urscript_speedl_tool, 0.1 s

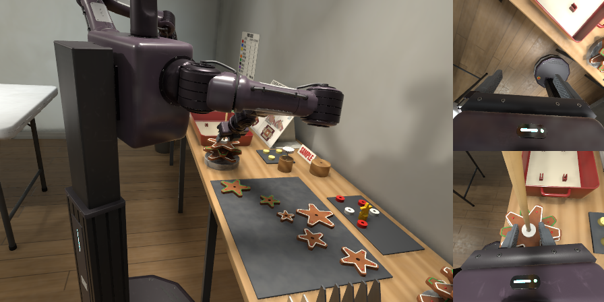R 34 444 1131, -29 71 64, 91 0 42, 42. L -252 301 1361, 0 100 0, 72 0 -69, 110. Base. Camera 555, 4 40 91, 100 -10 0

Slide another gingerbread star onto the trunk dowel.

speedl(in_tool([-0.017, 0.004, -0.044, 0.00, 0.00, 0.00]), a=5) # right
rq_move(157) # right
speedl(in_tool([0.000, 0.000, 0.000, 0.00, 0.00, 0.00]), a=5) # left
rq_move(0) # left
set_base([0.000, 0.000, 0.00])
